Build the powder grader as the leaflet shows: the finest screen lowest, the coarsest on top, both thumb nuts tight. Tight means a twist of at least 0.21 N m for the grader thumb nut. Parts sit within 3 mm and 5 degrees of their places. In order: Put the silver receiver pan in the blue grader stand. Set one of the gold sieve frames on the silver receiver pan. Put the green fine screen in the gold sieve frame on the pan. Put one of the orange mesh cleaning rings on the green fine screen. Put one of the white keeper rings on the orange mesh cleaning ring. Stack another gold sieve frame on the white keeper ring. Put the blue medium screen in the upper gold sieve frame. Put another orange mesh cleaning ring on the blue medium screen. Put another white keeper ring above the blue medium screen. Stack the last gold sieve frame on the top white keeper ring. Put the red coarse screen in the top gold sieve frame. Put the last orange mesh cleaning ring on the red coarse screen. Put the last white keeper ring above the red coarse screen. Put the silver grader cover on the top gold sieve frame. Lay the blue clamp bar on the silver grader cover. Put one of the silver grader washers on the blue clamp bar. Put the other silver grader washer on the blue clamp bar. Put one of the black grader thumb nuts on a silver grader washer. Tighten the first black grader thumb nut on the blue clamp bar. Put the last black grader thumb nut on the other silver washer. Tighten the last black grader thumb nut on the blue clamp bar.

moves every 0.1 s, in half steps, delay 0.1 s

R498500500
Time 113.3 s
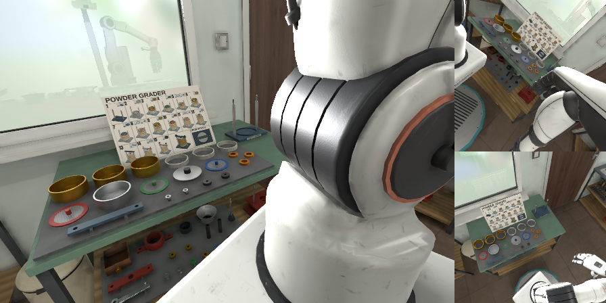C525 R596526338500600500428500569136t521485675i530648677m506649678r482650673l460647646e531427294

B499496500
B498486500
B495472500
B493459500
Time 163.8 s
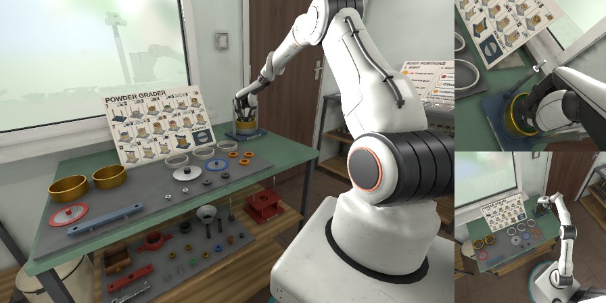C525 R519574503500600507411497546000t521557676i534575678m509583678r486558586l469557578e560485388

R500506496
hold
R500498498
hold
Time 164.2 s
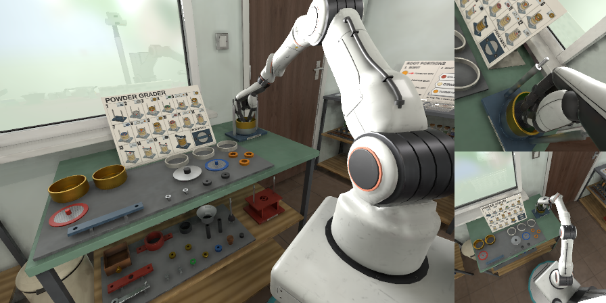C525 R519575502500600507411497546000t521557676i534575678m509583678r486558586l469557578e560486389

hold
R500494498t499502499
Rt500501500m500499500
R500492498t500499500i500501500m500501500
R500490498t500499500i500502500m500502500
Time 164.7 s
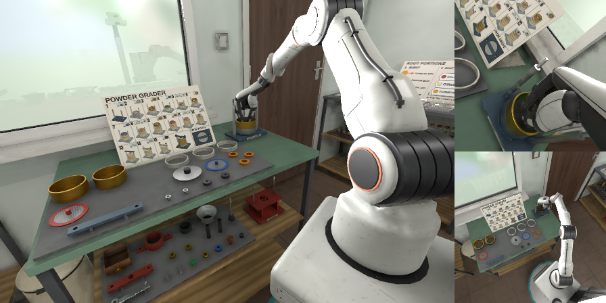C525 R519575503500600507411497546001t521557677i534575678m509583678r486558586l469557578e560486389

R500478498t500498500i500503500m500502500
R500466498t500497500i500503500m500503500
R500460498t500495500i500507500r500500502l500499502
R500464496t500495500m500501500r500500503l501498503
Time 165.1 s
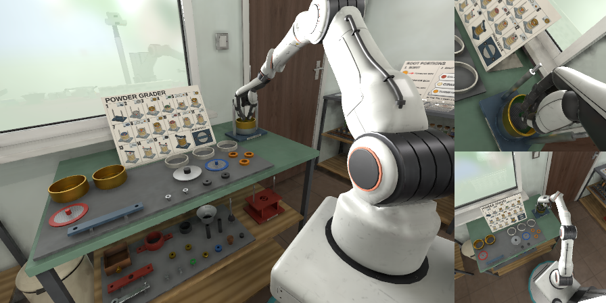C525 R519570503500600507411497546007t521554677i534578678m509586678r486558586l469557578e560485388

R500478498m500498500l501498504
Rm500497500r500500503l501500502
Rr500500503l500500503
R500498496r500500503
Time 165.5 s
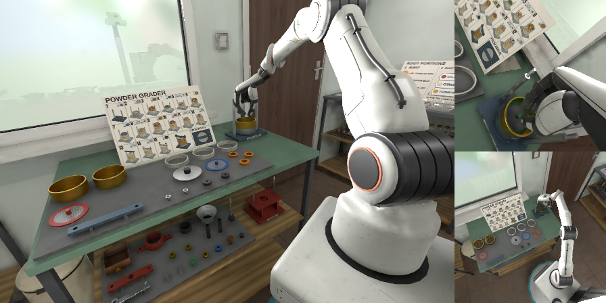C525 R519566503500600507411497546012t521550676i534583678m509584678r486558590l470555582e560484387

hold
Rt500493502i500510503m499495496r500500501
Rt500473504i499531505m498481479
Rt500455503i493548502m499476453r500500501
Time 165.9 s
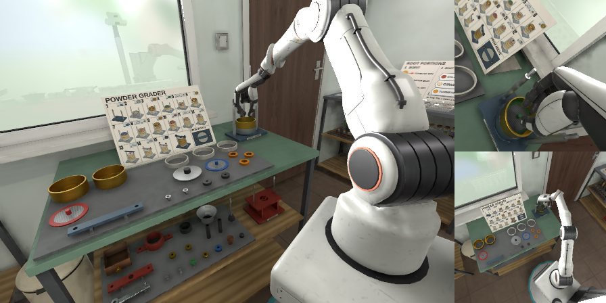C525 R519566502500600507411497546018t521545678i534590680m508580675r486558593l469555584e560484387

Rt501450498i489549496m501485440
Rt500462494i491532493m502499455r500499501
Rt500479495i494515495m501504478
Rm500502494
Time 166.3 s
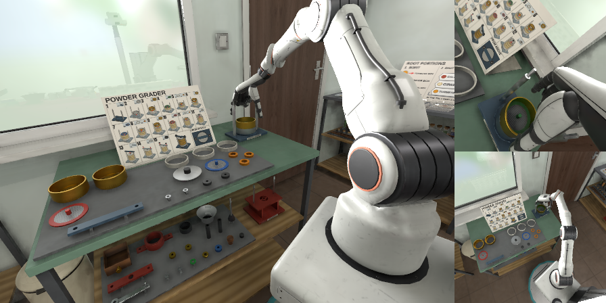C525 R519566502500600507411497546093t521489677i523646677m509561609r486557594l469555584e560484387

Ri499501500
hold
hold
R505490490t500503501i500497501
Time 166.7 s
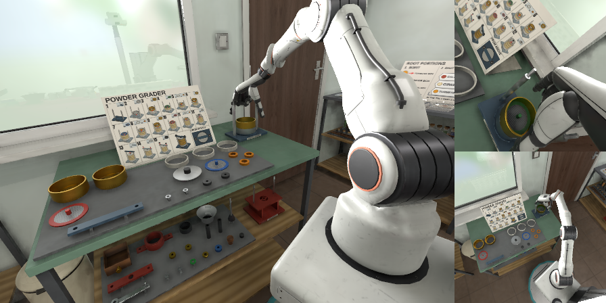C525 R519566502500600507411497546100t521484675i521649676m509562606r486557594l469555584e560484387

R509478483t500508502i500492502
R516462473t500511501i500489501
R521452466t500511501i500489501
R528442458t500510500i500489500
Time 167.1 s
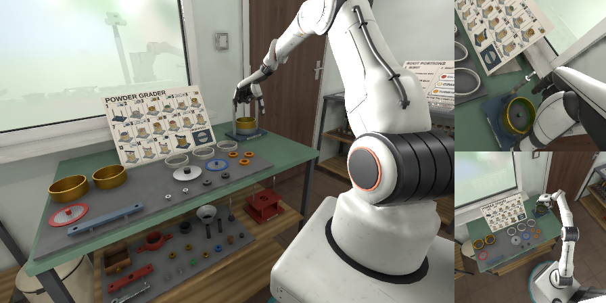C525 R522561498500600508411497546084t521494677i522637678m509562606r486557594l469555584e561480383

R530438452t500510500i500488500
R531438446t500510500i500489500
R525444440t500510500i500489500
R510466431496502500500t500510499i500488499
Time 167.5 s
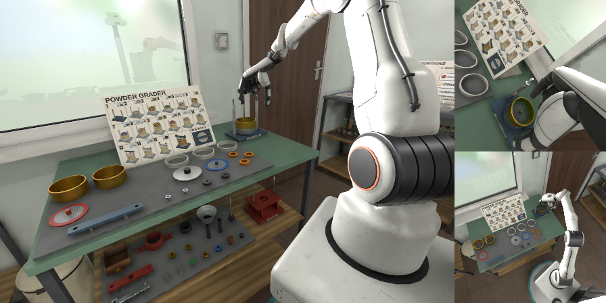C525 R528548488500600508411496546064t521507677i522623678m509562606r486557594l469555584e564471372

R496492425t500509500i500489494
R479522432494504500500t500508499i500488485
R469544439494504500500t500509493i501489480
R464554445496502500500t500510486i500497491
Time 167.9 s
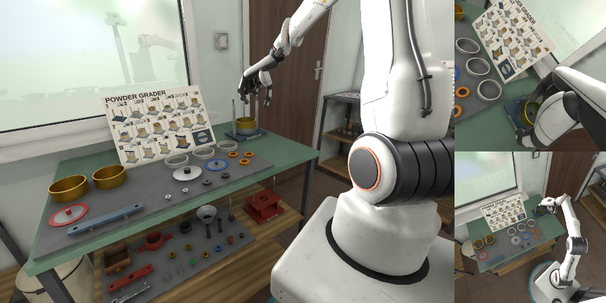C525 R526549473500600506413497548043t521519676i522605666m509562606r486557594l469555584e564464359

R466554445496502500500t500507487i501498494
R471550441496504500500t500504491
R475548438t501504493i500499499
R477546434498502500500t500503499i500498500m500500497r500501498l501501498
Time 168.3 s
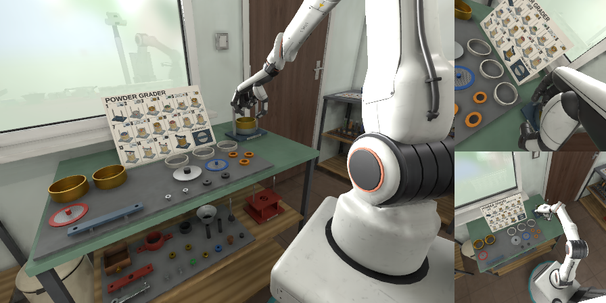C525 R519562461501600504414499551031t522529661i523601657m509562606r486557594l469555584e563462353

R481544432498502500500t500501497i500500499m500500499r500501500l501500501
R486542429498502502500t500500501i500499499l501500501
R488540427498504502500t500502499i500499499m500500498r500500498l500500498
R488538429t501501496i500501500m500500501r500499500l500500501
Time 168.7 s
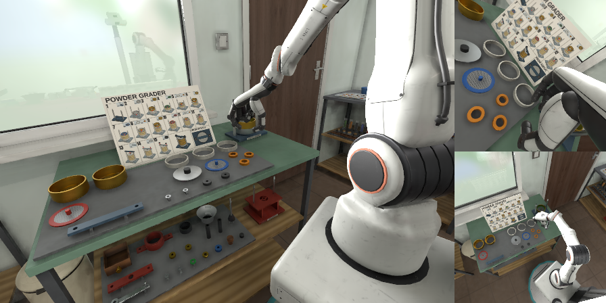C525 R515572446500600503415499552029t522531659i523600657m509562605r486558594l470555584e562459344

R488540427496502500500l500500501
R490540427496502500500t501499498
R490542431498502500500t500500499
R491542441
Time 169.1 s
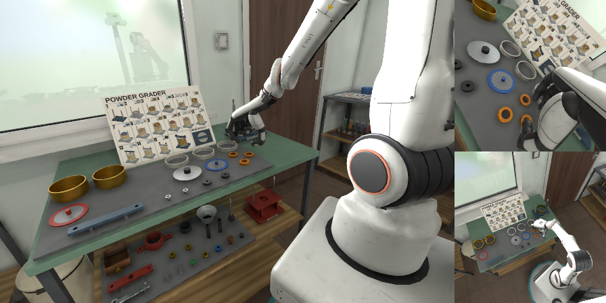C525 R512581430500600501416500554028t523532655i523601656m509562605r486557594l470555585e563457336

R492542455498500500500
R494534473
R497526486
R500512494
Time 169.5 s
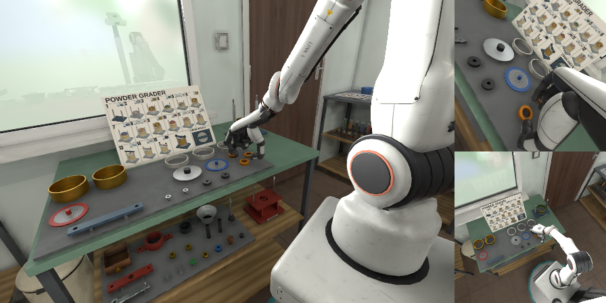C525 R510589422500600500416500555028t523532654i523601656m509562605r486557594l470555585e563457335

hold
hold
R500498500
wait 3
R500500502
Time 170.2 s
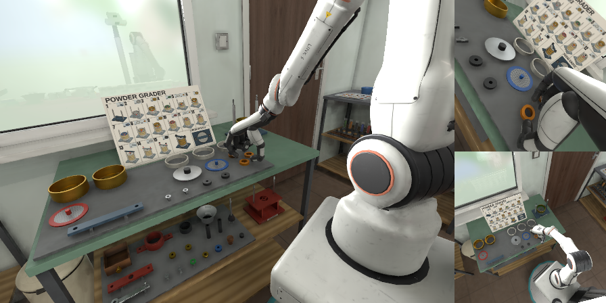C525 R510590422500600500416500554028t523532654i523601656m509562605r486557594l470555585e563457335

hold
hold
hold
R500500498
R498504498500502500500
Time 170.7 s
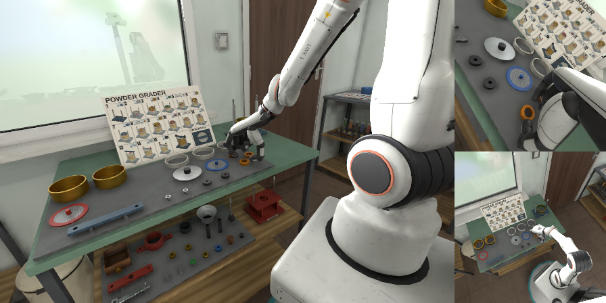C525 R510590422500600500416500554028t523532654i523601656m509562605r486557594l470555585e563457336

R496508498
R498510498
R498510500
R500510500
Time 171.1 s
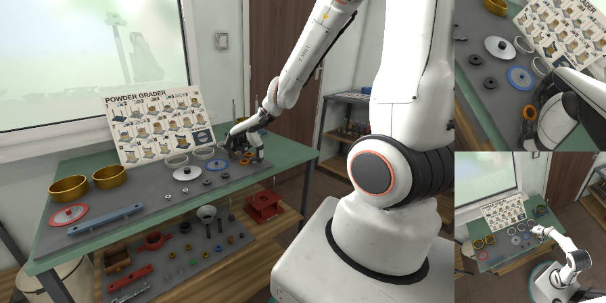C525 R509592422500600500417500555028t523532654i523601656m509562605r486557594l470555585e562458337

R500508500
R500506498
R500504498
hold
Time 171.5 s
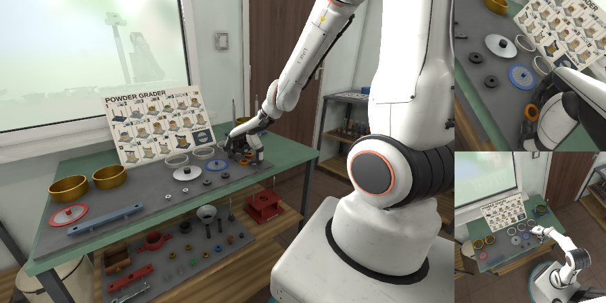C525 R509594422500600500417500555028t523532654i523601656m509562605r486557594l470555585e562458338

R502502500
R502504500
R500504500
R500504500
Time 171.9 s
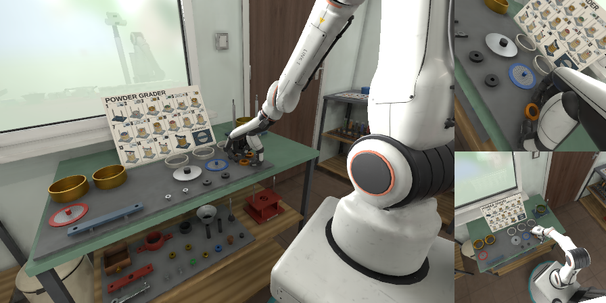C525 R509595422500600500417500555028t523532654i523601656m509562605r486557594l470555585e561458339

R500498498
hold
hold
R502500500
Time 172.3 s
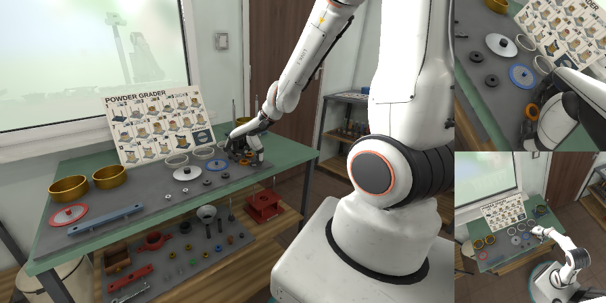C525 R509595422500600500417500555028t523532654i523601656m509562605r486557594l470555585e561458339

hold
hold
R500494500
R500488500t501505500i500497500
R500490500t501507500i500495500
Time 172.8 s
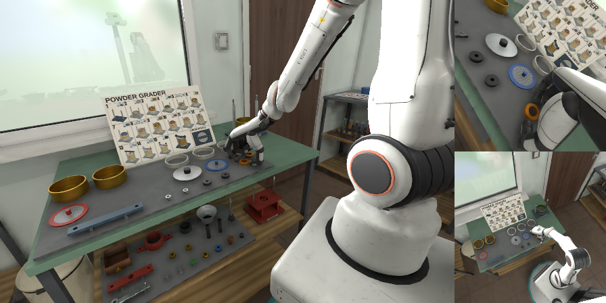C525 R509594422500600500417500555028t523532654i523601656m509562605r486557594l470555585e561458339

Ri501495500
R500498500i501495500
Rt500502500i500495500
Ri500495500
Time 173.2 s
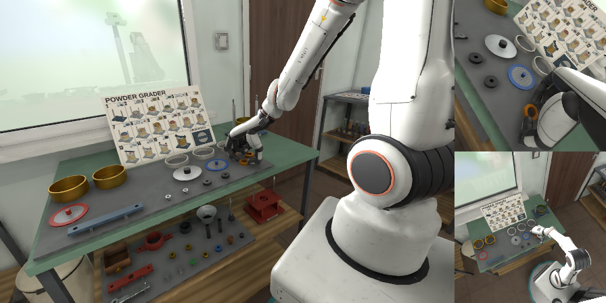C525 R509593422500600500417500555018t524539654i524595657m509562605r486557594l470555585e562458338

Rt500502500i500495500
Rt501502500i501495500
Rt500499500i500499499
Rt500501499i500497498m500500499r500501499l500500499
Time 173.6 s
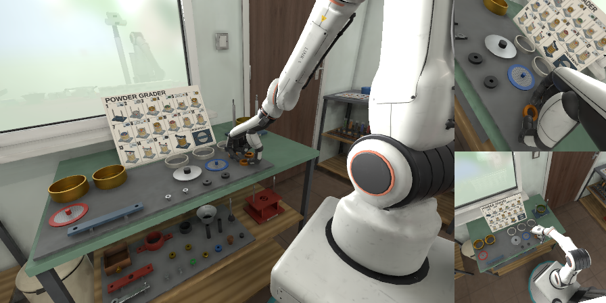C525 R509593422500600500417500555015t524540655i525591657m509562605r486557594l470555585e562458338

Rt500504498i501495497m500499495r500500496l501500496
Rr500500496l501501496
Rt501506498i501494498m500500495r500500496l501501496
R500494500m500500495r500500496l501501496
